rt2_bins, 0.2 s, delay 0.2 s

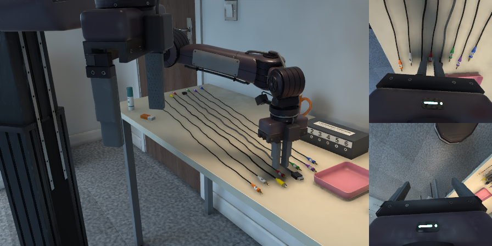R 382 -341 312, 0 0 -100, 0 100 0, 110. L 540 111 35, -1 0 -100, 79 61 0, 16. Base. Camera 553 -681 444, -29 89 -36, 95 30 -4

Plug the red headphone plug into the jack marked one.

0 128 128 128 128 128 128 0 128 128 122 128 128 128 218 128 128 128
